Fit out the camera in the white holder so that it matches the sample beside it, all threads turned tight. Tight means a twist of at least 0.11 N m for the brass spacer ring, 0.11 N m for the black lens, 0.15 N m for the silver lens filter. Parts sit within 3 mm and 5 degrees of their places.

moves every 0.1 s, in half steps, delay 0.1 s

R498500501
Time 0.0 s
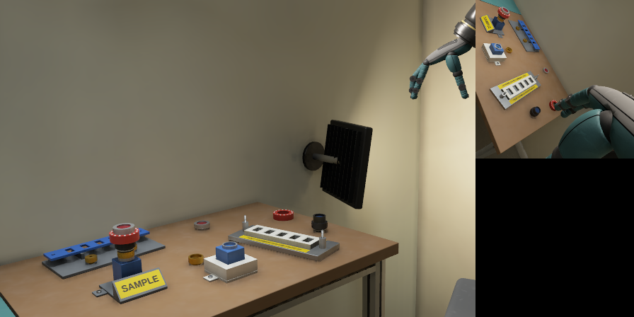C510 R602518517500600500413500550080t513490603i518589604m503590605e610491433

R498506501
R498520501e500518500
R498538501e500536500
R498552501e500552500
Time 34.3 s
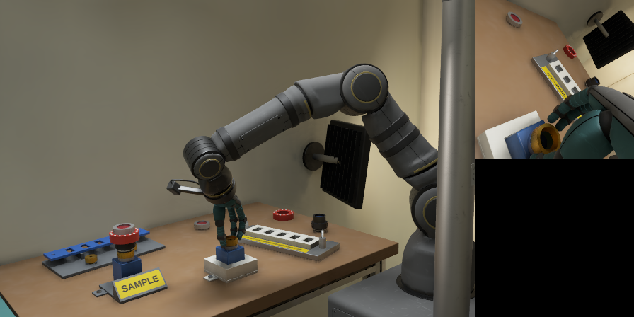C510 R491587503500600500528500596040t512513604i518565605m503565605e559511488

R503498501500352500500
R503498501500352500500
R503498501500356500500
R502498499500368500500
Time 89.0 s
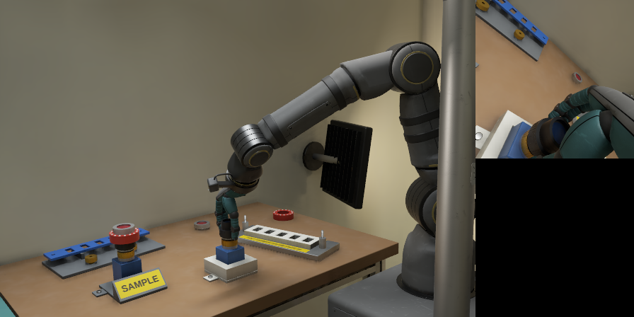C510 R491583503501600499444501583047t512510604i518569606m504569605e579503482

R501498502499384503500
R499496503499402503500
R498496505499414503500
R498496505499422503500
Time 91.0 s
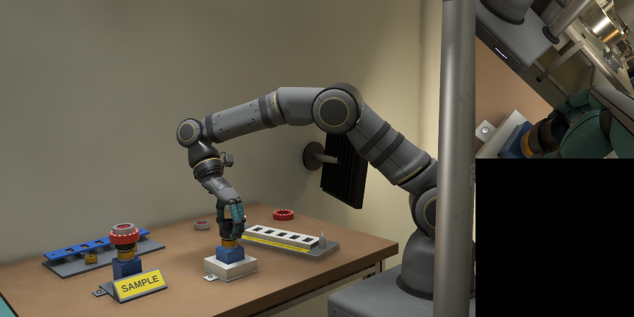C510 R491583503500600500568500427038t512514604i518565606m504565605e544523494

Rt500501500i500494500m500495500
Rt500499500i500494500m500495500
R503498501500500500500t500505499i499496499m500499499
R501500502500532500500t501517497i499491498m500497499
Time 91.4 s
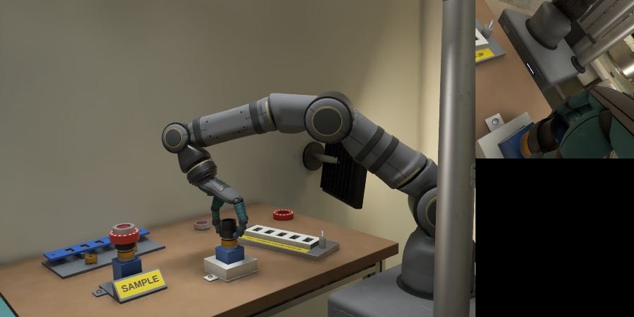C510 R491583503500600500582500443036t513513604i518562606m504562605e542525493

R501500502500570500500t502527493i499485496m500494498
R501498502500606500500t502527492i499483495m500492497
R501498502500630500500t502527492i499481495m500491498
R501498502500642500500e569438494
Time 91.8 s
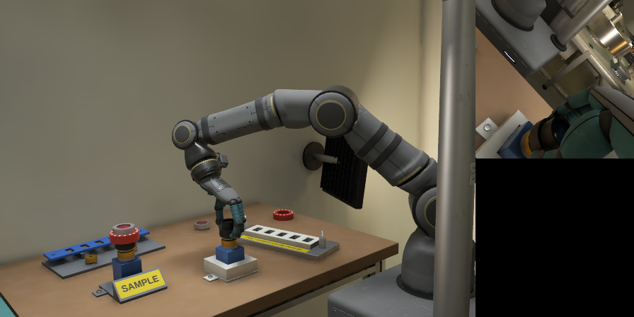C510 R491583503500600500555500416033t512516604i518562605m503562605e545523494

R501498502500646500500
R499498503500648500500
R499498503498648501500
R500498504498648501500
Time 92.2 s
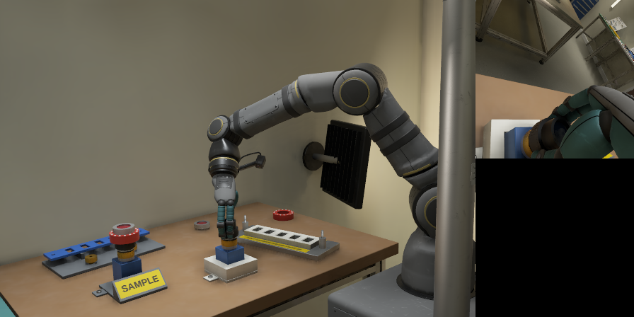C510 R491583503501600501468501405032t512516604i518562605m503561605e560510492

R500500504500646500500
R502500505500636500500
R502500504501624502500
R502500504501604502500
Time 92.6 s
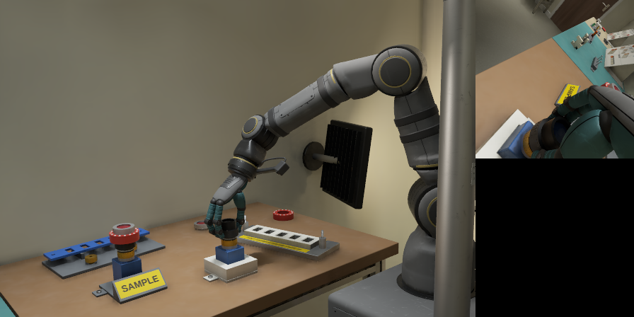C510 R491583503501600500411501454032t512516604i518562605m503561605e576503487

R500498504501586502500
R500498504499570503500
R500498504501560502500
R500500504501556502500
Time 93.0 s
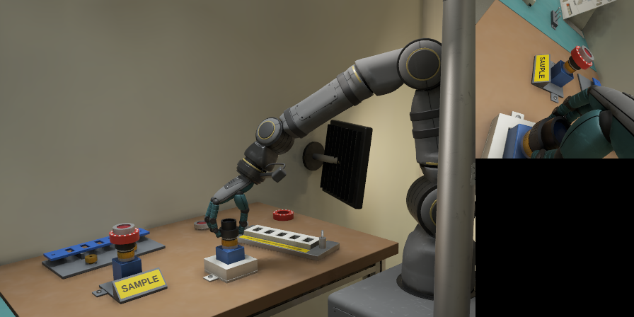C510 R491583503500600500400500496032t512516604i518562605m503561605e584502485

R500500504500552500500
R500500504500552500500
R502500504500552500500
R502500504500552500500
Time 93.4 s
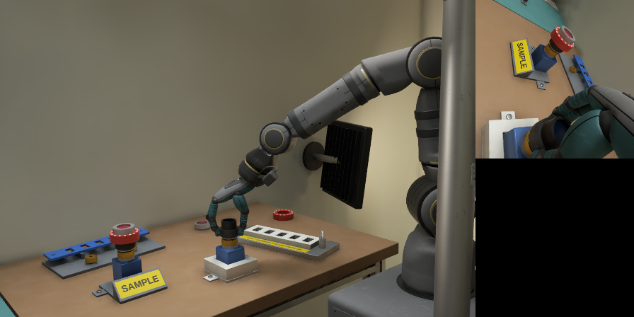C510 R491583503500600500403500524032t513516604i518562605m503561605e586502484

R502500504500554500500
R502500504500556500500
R500500504501558502500
R500500504501566502500
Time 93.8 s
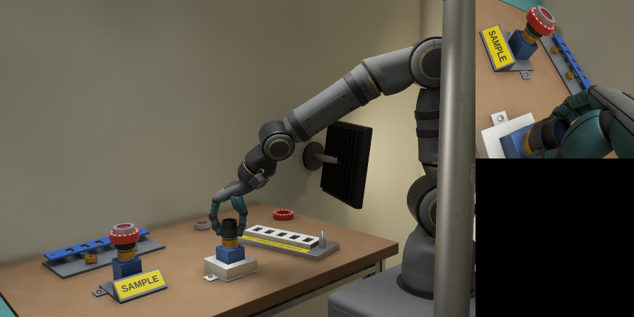C510 R491583503501600500414501551032t513516604i518562605m503561605e585502483

R502500504500576500500
R502500504500596500500
R502500504500614500500
R502500504501628502500
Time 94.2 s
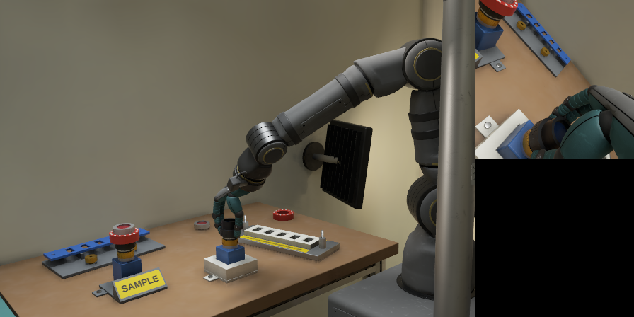C510 R491583503500600499447501585032t513516604i518562605m503561605e579503482

R501500502503634501500
R501500502502630499500e399538488
R503500501502622499500
R503500501500610500500
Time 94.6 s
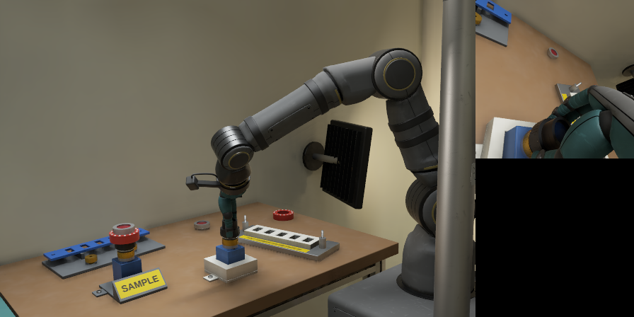C510 R491583503499600500516500599032t512516604i518561605m503561605e564508481

R503500501500600500500
R503500501499592498500
R502500499499588498500
R502500499499588498500m501490497
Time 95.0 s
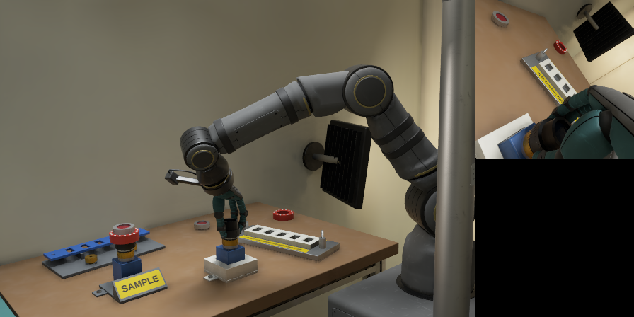C510 R491583503499600500559500581032t510516604i518561605m503562605e555513481

R503500501500582500500
R503500501500560500500
Rt508527492i499483495
hold
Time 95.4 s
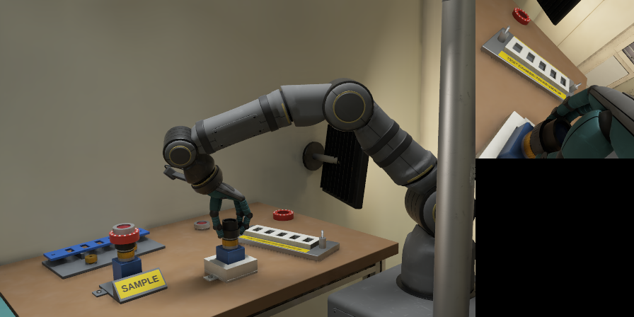C510 R491583503500600500587500549032t507516604i518560605m504562605e547519482

hold
Rt510527492
hold
R502500499500498500500t505514497i499491498m500495498
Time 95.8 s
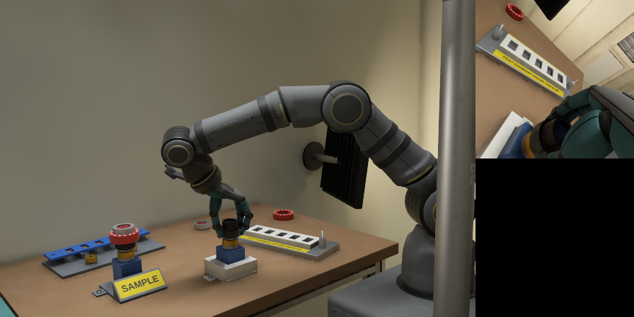C510 R491583503500600500588500548032t509516604i519560605m504562605e546519482

R501500502500494500500t499500500i500499500m500500501
R501500502500488500500t499499500i500501500m500501500
R501498502500486500500t499499500i500502500m500502500
R503498501500484500500t499499500i500502500m500503500
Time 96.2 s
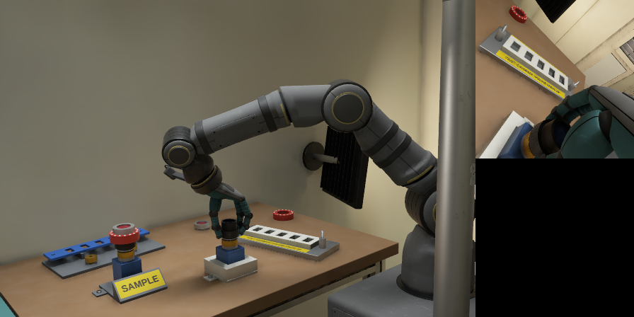C510 R491583503500600500585500552037t508513604i519562606m504563606e547519482

R503498501500482500500t499499500i500503500m500503500
R503486501500484500500t501495500i500506500m500506500
R501464502t503490500i499511500m500510500
R502434505t504496500i499505500m500505500
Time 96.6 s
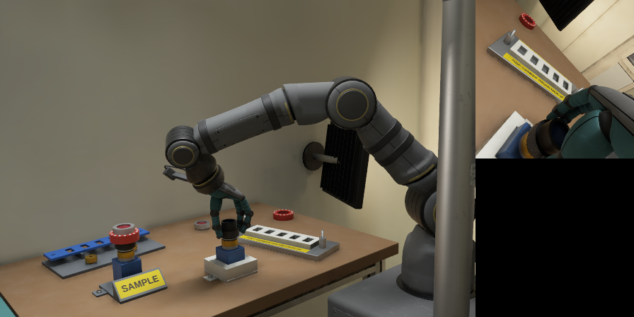C510 R492581503500600500580500559048t509508604i519568606m504569606e549517481

R505402517t503494500i499507500m499507500
R517404545t502498500i499503499m499504499
R533436586t501493500i500509499m499509499
R548478621500502500500t501492500i500508500m500507500
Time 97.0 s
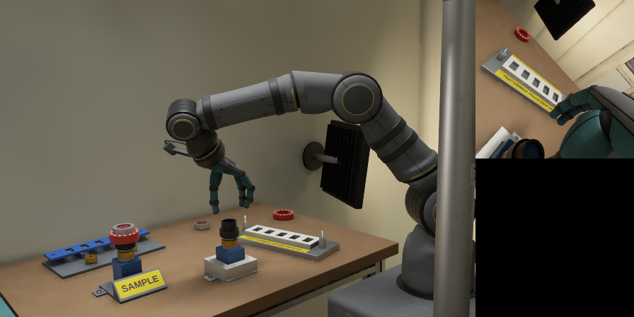C510 R494568509500600500580500560060t512503604i518575605m503577605e552515483

R555510642i500507500
R559526649
R559532651t500499500m500501500
R562532652
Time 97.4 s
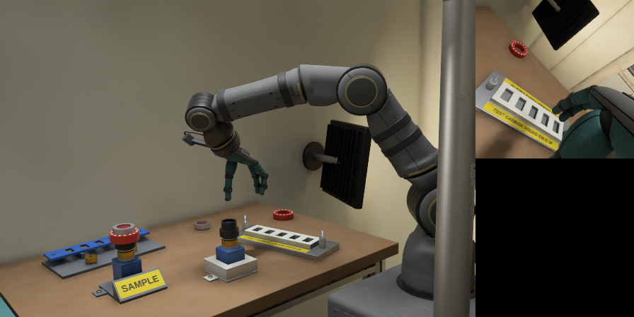C510 R502570531500600500581500559073t513496604i518582605m503582606e556512489

R562532652500500500500
R561534650
R559534651
R559536651
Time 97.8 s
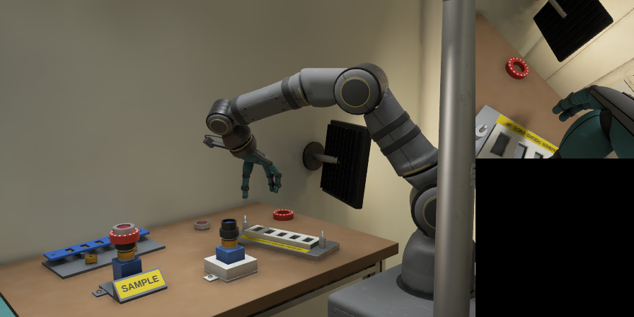C510 R512576555500600499581500559073t513496604i518582605m503582605e557513496

R559534651
R560534653
R560534653
R556544639
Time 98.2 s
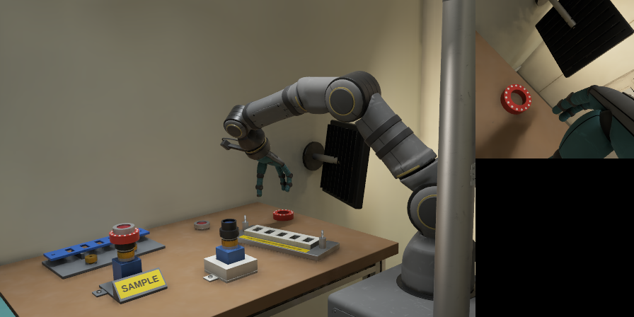C510 R521581579500600499581500559073t513496604i518582605m503582605e554519506

R547562617
R534572583
R519574548
R507558521
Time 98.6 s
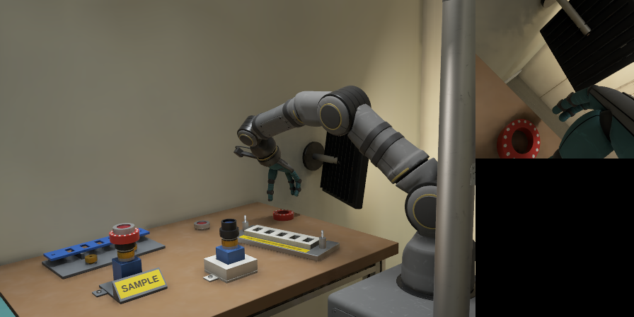C510 R527591595500600499581500559073t513496604i518582605m503582605e552526515

hold
R501516502
hold
R500502500
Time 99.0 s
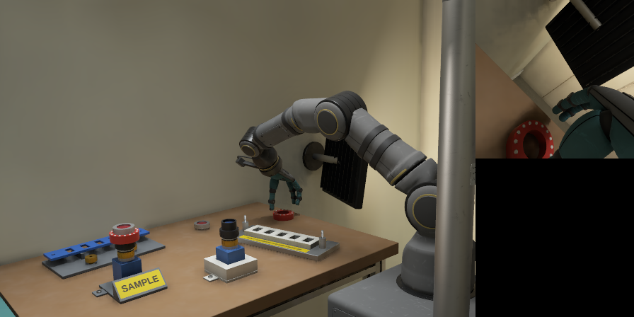C510 R528596595500600500581500559073t513496604i518582605m503582605e552527516

R500500500500502500500
hold
hold
hold
R497512499t500502500i500498500m500498500
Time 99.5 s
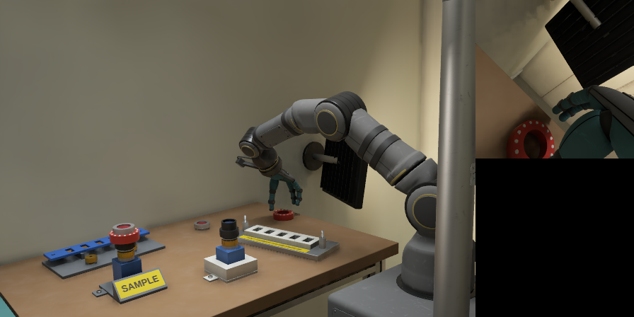C510 R527596595500600500581500559073t513496604i518582605m503582605e552528516

R494526501t500505501i500497501m500499500
R493534499t500502500i500497500m500498500
R496534500t500504501i500497501
Rt500509501i500494501m500497500
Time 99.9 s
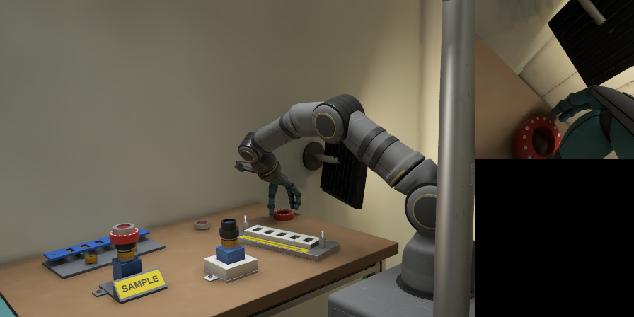C510 R526600595500600500581500559067t513500605i518579606m503580605e550530517

Rt500501500i500499500m500499500
R503504501t500506500i500497500m500498500
Rt500496499i500503499m500498500
Rt500501499i500498499m500495500
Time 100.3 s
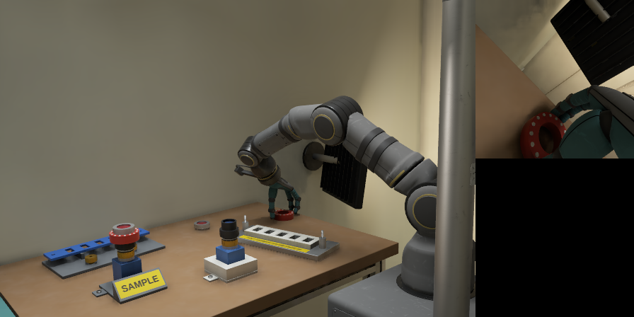C510 R526602595500600500581500559059t513505605i518576606m503578605e550530517

Rt500501499m500495500
R500500500t500503500i500496500m500495500
Rt500505500i500495500m500495500
Rt500505500i500495500m500495500
